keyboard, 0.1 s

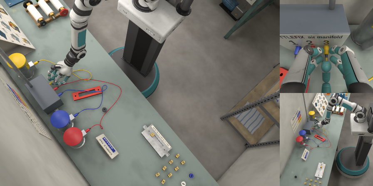R -316 1273 504, -58 66 -48, 3 61 79, 27, tips 0 -25 147, 23 -8 147, 11 15 146, 12 -17 93, -18 -6 146. Base. Camera 1323, 15 93 33, 99 -16 0

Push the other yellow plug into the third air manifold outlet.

> d1 r4 w1
